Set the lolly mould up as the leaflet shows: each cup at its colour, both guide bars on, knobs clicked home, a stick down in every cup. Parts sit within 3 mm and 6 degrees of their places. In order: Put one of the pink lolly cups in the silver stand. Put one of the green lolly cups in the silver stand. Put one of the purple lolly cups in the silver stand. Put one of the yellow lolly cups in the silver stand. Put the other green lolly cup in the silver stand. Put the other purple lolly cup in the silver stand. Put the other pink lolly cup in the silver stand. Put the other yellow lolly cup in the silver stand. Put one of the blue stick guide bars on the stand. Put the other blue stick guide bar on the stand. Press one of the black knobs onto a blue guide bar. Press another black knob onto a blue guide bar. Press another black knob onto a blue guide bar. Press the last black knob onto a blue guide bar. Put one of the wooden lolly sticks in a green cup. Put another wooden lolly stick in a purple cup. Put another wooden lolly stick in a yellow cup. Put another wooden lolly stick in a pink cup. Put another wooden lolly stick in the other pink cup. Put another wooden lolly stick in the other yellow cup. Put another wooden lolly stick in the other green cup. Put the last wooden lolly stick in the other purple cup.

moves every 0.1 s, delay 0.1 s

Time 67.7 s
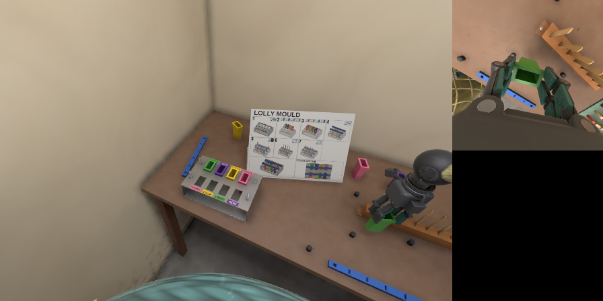C545 R622655340501600500600499499054e667522257

R450485513500487501500
R450485513500487501500
R450486513500486500500
R450486514500486500500
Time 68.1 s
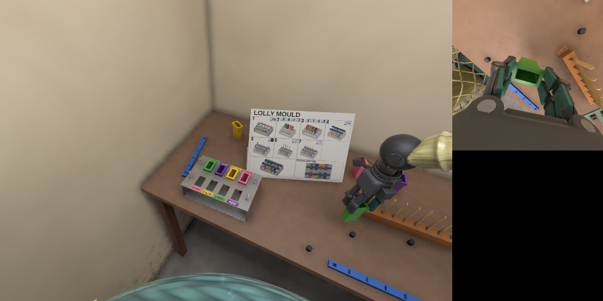C545 R600648346501600500598499519054e658516271

R450487514500487501500
R450487513500487501500
R450487513500487501500
R450486514500487501500
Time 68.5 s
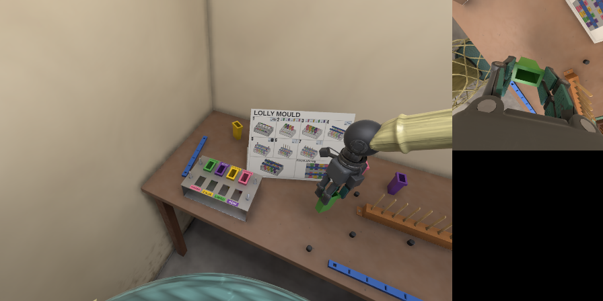C545 R581643351501600500593500537054e650513281

R451487514500487500500
R451487513501486500500
R450487513501486501500
R450486513500487501500
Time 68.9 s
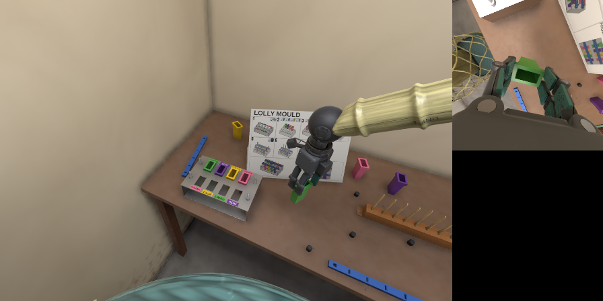C545 R556637358501600500582499557054e634510297

R450487514500487501500
R450488514500487501500
R450490513500486500500
R450493513500486500500
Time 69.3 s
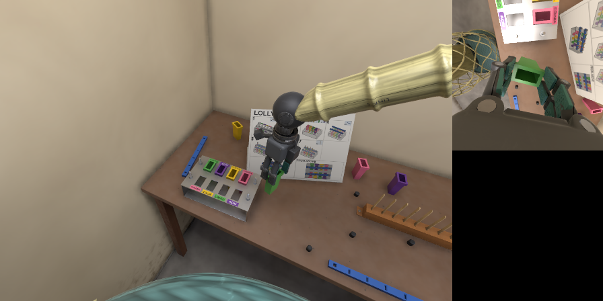C545 R534632364500600499568500573054e620510309

R449498514501487501500
R450507514501487501500
R453515513500487500500
R459520511500489500500
